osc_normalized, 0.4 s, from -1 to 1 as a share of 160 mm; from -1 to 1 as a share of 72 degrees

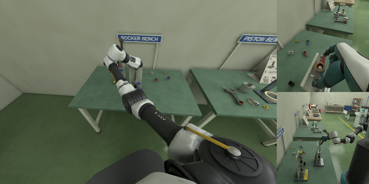R 671 -313 328, 49 -28 -82, -48 -88 1, 52, tips 16 1 125, 15 91 126, 6 45 62, -10 43 56, -22 42 50. Base. Head -26 44. Camera 87 -39 702, 62 -32 -72, -44 -90 2

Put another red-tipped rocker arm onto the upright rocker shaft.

[-0.001, 0.001, -0.384, 0.000, 0.000, 0.000, 0.22, 0.000, 0.000, 0.000, 0.000, 0.000, 0.000, 0.000, 0.000, 0.000, 0.000, 0.000, 0.000, 0.000, 0.000, 0.000, 0.000, 0.000, 0.000, 0.000, 0.000]
